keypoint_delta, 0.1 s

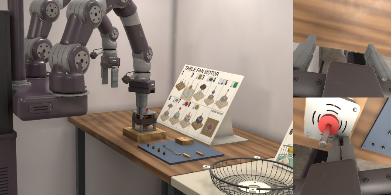R -13 382 1772, 0 100 0, 84 0 -54, 7. L -162 321 2059, 0 100 0, 49 0 -87, 94. Base. Camera 493, 0 18 98, 100 -2 0

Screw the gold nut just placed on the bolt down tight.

R500501501514500502487499495 L500500500 B500500500
